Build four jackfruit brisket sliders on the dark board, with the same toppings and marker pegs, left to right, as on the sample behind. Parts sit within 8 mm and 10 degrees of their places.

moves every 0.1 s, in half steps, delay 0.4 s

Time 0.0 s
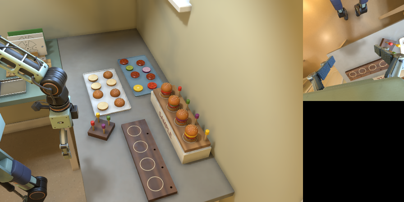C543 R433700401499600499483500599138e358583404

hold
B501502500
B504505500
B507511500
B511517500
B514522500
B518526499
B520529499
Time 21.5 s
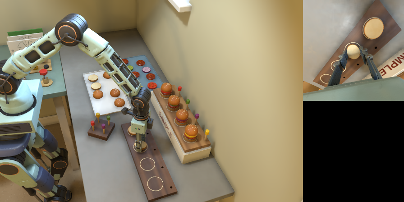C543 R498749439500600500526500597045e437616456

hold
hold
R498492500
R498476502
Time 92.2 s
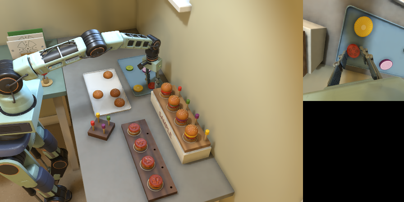C543 R512753552504600506419500559046e445653494

R483438427
R479456411
R476476402
R475488398498500502500
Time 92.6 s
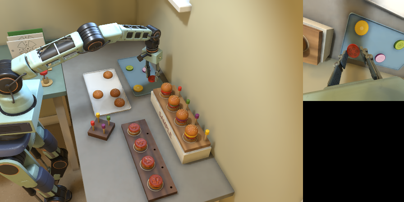C543 R511737549505600506419500559046e444644490

R475496398
R475502398
R475506396e481464431
R475510396
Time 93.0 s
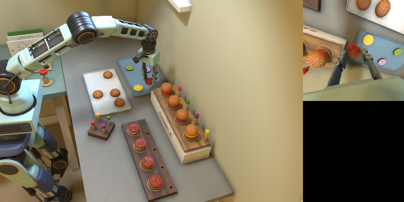C543 R506729529505600506419500559046e440625475

R477510398
R475510398
R475510398
R475510398
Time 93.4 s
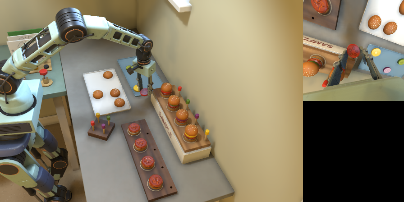C543 R500729507505600506419500559046e435615460

R477512398
R477512400
R479518413498500502500
R486526438
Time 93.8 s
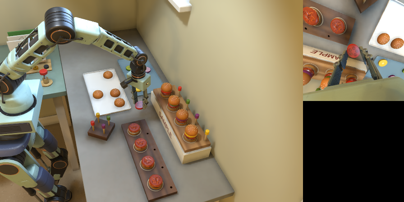C543 R495731485505600506419500559046e430609448

R493526463
R498516486
hold
hold
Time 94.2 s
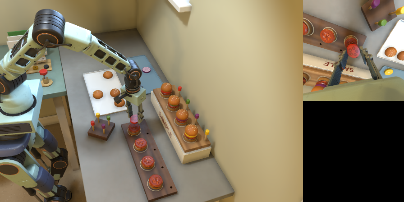C543 R490735464504600506419500559046e425606436

R500500500
hold
hold
R502512502
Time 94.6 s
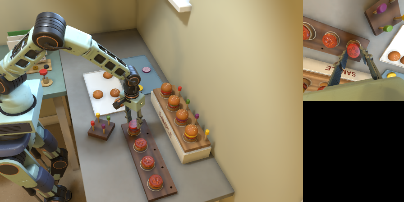C543 R489738462504600506419500559046e425607436

R501522504
R501522504
R500512500
hold
hold
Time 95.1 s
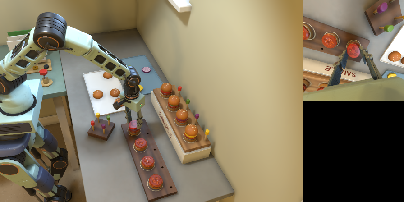C543 R489740462504600505419500559046e427609436

hold
R500500502500500500520
hold
hold
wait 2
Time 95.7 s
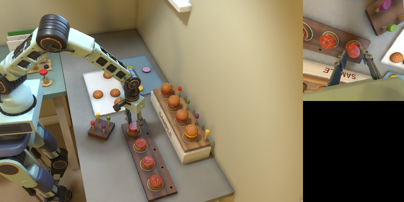C543 R489742462504600505419500559046e428609436

hold
hold
hold
R500490500
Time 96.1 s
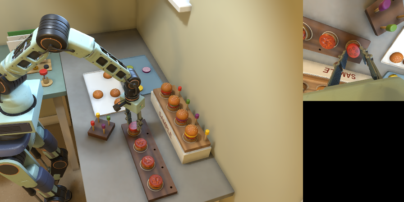C543 R489742463504600505419500559051e428609436

R500476500
R498468518
R494470546e490486515
R490482575500502500500
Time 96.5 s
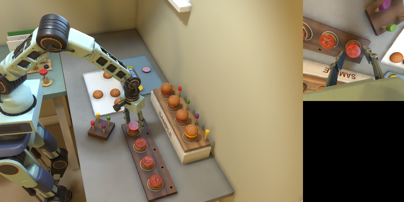C543 R489742463504600505419500559066e428609436

R490494595
R490502608500502500500
R490506608
R488508607502504500500
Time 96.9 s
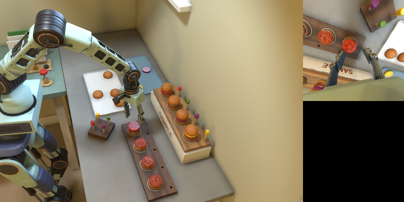C543 R489735469504600505419500559066e425606438

R486508605
R488508607
R488508607500502500500
R488508605
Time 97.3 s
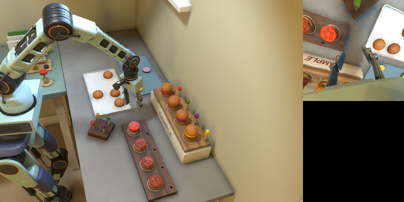C543 R486736495504600505421500561066e429607453

R486508607502502498500
R488508607502504498500
R488508607
R488506607500502500500e508536560
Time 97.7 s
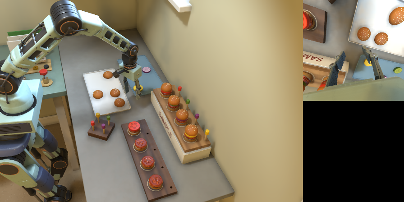C543 R484738515504600505421500562066e431610464

R488506609502502500500e506538561
R488508605e502540565
R488508605502502498500e497544568
R488508609500504498500
